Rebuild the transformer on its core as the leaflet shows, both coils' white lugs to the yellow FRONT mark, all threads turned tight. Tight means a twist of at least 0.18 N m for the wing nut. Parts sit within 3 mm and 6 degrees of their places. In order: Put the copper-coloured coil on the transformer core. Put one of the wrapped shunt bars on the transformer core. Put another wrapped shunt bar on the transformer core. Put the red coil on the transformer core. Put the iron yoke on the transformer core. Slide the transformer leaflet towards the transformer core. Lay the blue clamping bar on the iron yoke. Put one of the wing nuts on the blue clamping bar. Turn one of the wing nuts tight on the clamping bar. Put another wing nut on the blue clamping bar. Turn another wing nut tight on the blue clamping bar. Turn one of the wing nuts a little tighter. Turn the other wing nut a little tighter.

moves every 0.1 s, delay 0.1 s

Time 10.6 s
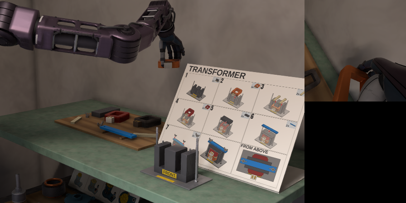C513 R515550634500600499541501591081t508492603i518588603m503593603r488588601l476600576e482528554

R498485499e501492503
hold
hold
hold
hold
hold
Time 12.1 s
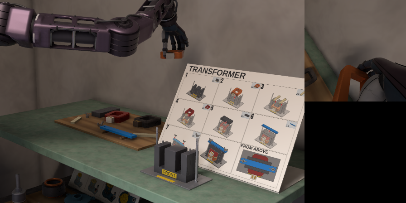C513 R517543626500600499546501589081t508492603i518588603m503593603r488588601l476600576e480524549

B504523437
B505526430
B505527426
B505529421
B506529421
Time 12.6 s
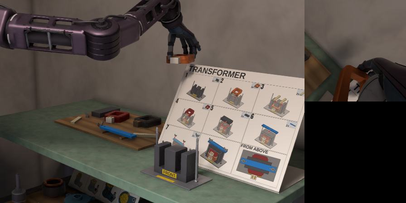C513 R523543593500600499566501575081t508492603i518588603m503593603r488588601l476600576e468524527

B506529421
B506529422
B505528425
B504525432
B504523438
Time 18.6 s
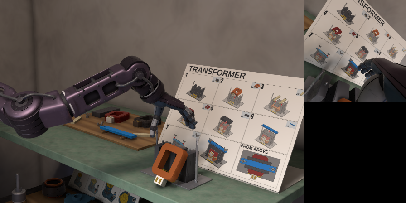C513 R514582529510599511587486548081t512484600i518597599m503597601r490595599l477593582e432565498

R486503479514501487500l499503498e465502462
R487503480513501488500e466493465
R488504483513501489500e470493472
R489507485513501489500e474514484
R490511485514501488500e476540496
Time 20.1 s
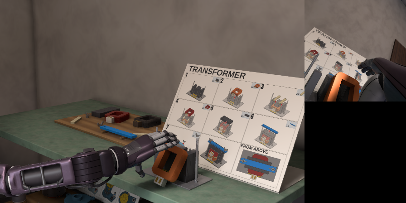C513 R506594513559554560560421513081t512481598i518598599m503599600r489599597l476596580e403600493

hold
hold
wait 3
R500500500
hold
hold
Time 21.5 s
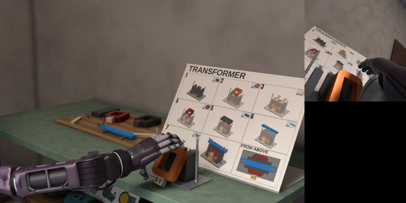C513 R509597515559554561560421512081t512479597i518600598m503601599r489601596l477596579e406601497

R507505509
R504503506
R503502504
R501501503
R500500502
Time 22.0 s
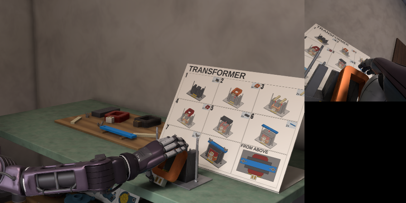C513 R512600519558553561560421512081t512479597i518600598m503601599r489601596l477596579e409602500

hold
hold
Rt501499501i501495503m500491504r500490505
Rt501508505i501487505m500488504r500487505
Rt500514506i500487505m500488503r500487504
Rt498520505i500487504m500488502r500490503
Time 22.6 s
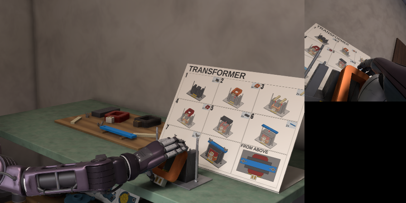C513 R512600519558553561560421512081t513481600i518594601m503593602r489593600l477596579e410602501

Rt496523504i499487502m500493502r500495502
Rt493526503i499486502m500489502r501487502
Rt493530502r502487502
Rt494534502i499486502
Rt496533502m499490501r503490501
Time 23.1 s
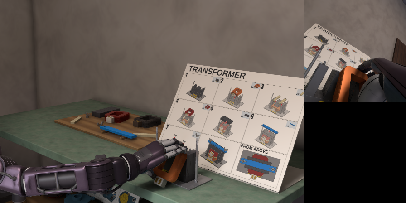C513 R512600519559553561559421512081t508489602i518585604m504590604r488586602l476597579e409602501

hold
Rt500532503
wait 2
R499496501
R499494500
R498490500499500501500
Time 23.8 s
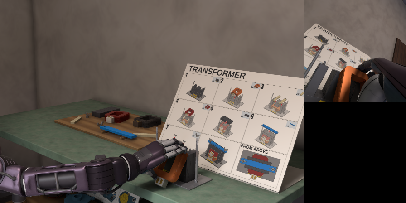C513 R512600519558553561560421512081t506489602i518586603m504591603r488587601l476597579e409602500

R498488500497500502500
R497488501495500504500
R498488502494500506500
R498486504491500508500e500475475
R499485506488500511500
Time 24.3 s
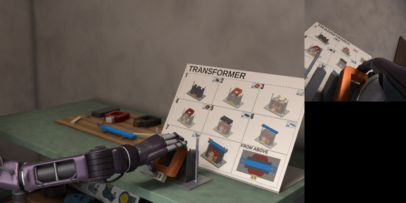C513 R512596519555560558564425516081t506489602i518586603m504591603r488587601l476597579e409598495

R499484508486500512500
R499484509486500513500
R500485509486500513500
R501485509486500513500
R502487511487499513500
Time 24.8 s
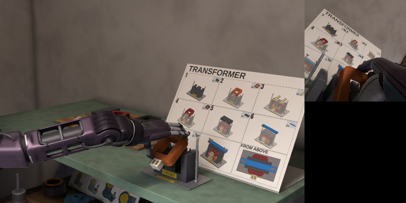C513 R512591523540581543577445531081t506489602i518586603m504591603r488587601l476597579e412579483

R504489512486500513500
R507491513486500513500
R508491514486500513500
R508491516486500513500
R507491516486500512500
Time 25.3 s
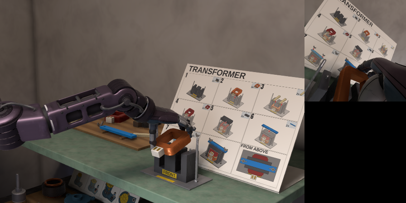C513 R514588527520596522587472541081t506489602i519586603m504591603r488587601l476597579e424568488

R506492514488500510500
R505495512491500508500
R504500510494500506500
R503503508495499504500
R502502505e505495507
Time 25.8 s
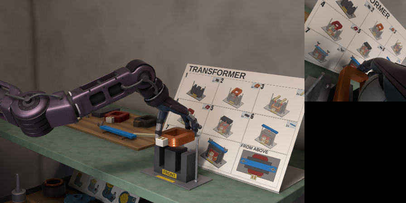C513 R517587533503600504590495544081t507489602i519586603m504591603r488587601l476597579e435565503

R500499503499500500500
hold
hold
hold
hold
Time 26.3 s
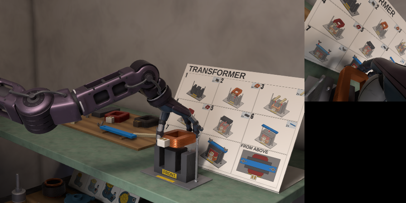C513 R518588534501600502590498544081t507489602i519586603m504591603r488587601l476597579e436564504

hold
R497497500
hold
R497497500
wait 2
R498498500
R498501500
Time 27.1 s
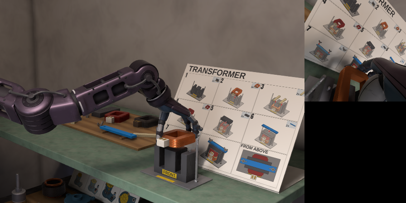C513 R518588534501600502590498544081t507489602i519586603m504591603r488587601l476597579e435564504

R498503499
R497503499500500500500
R497503499
R497503500
R498504500
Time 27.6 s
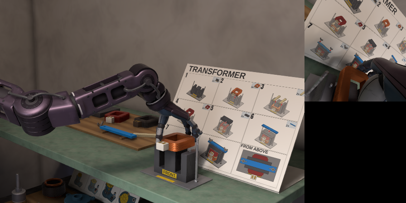C513 R517591533501600502590498544081t507489602i519586603m504591603r488587601l476597579e435565503

R498504500
R498503500
R498503501
R499503501
R499504501
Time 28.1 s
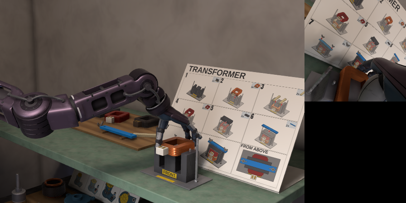C513 R517594533501600502590498544081t507489602i519586603m504591603r488587601l476597579e434566503

R498504500
R498504500
R498503500
R498503501
R498504501
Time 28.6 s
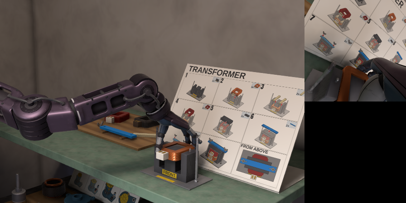C513 R517597533501600502590498544081t507489602i519586603m504591603r488587601l476597579e434567503

R498504500
R498504500
R498503500
R498503501
R499504501
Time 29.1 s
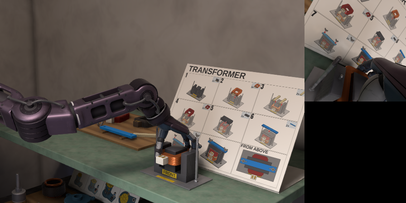C513 R517600533501600502590498544081t507489602i519586603m504591603r488587601l476597579e433569503

R499504501
R498504500
R498504500
R498503500
R498503501
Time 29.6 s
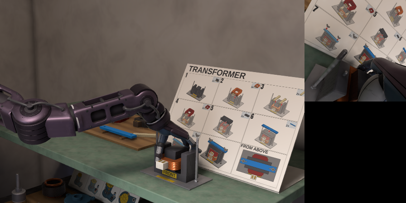C513 R517603533501600502590498544081t507489602i519586603m504591603r488587601l476597579e433570503

R498504500
R498505500t503531503
R498505500t504531503
R498497500l500499501
Rt502531503l500498502
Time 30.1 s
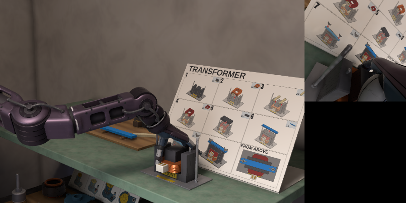C513 R517605533502600502589497545081t508489602i519586603m504591603r488587601l476599577e433571503

R498496501t500531502
Rt498531502
R498497501
hold
R498499500t501518503i499491502m499493501r502493501l500499501
Rt500503501i500498500m500499500r500499500l500499500
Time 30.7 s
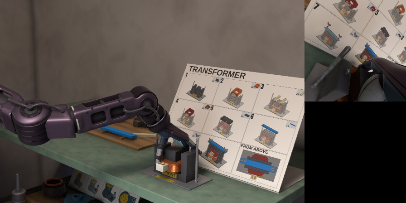C513 R517604533501600502589498545081t508490603i519587603m504592603r488587601l477598578e433571503

Rt500498500i500502500m500502499r500502500l500502498
Rt500497499i500503500m500503498r500503500
Rt501495498i500508498m500507495r501507498l499504496
Rt503489494i499515492m500515489r501513494l498506493
Rt502490494i499511493m499511493r501510495l499504496
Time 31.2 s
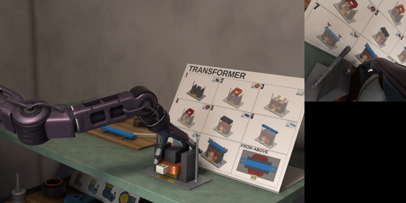C513 R517604533501600502590498545081t508485601i519594602m504598599r488594600l476601575e433571503

Rt504494496i499505496m499505498r501507496l499503496
Rt502499499m500497503r501502498l500499501
Rt504500499m500495504l501496504
Rt498501500l502495506
Rt500501500l501496505
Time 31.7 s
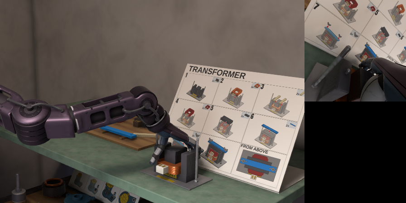C513 R517604533501600502590498544081t513476596i518602596m504603597r490602595l475602574e433571503

hold
hold
R499489501
R499477501
R499462501
